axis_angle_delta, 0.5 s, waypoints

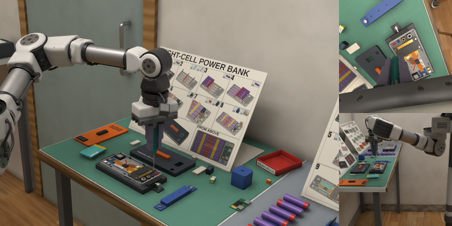R 659 -35 954, 0 0 -100, -100 4 0, 14. Base. Camera 132 -911 1466, 51 77 -38, 84 -53 3

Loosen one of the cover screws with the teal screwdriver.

position: 0.0 0.1 0.4; rotation: 0.00 0.00 -1.00 67.4; gripper: 0.0
base: 0.0 0.0 0.0
